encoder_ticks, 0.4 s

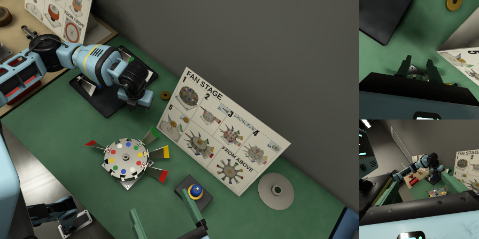R joints 66 46 -4 115 -53 72 -10, 418 -197 1266, 6 100 -7, 95 -8 -31, 110. L joints 100 35 -74 94 -99 100 101, 527 182 968, -1 -1 -100, 70 -72 0, 40. Torso joints 446. Base. Camera 369 -263 1828, 29 35 -89, 86 -50 9
2803,2566,2008,3352,1441,2867,1935,110,3183,2446,1210,3112,922,3181,3194,40,446,0,0,2048

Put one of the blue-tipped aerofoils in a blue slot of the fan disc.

2806,2566,2008,3351,1441,2867,1937,110,3186,2539,1223,3036,923,3170,3348,40,445,0,0,2048
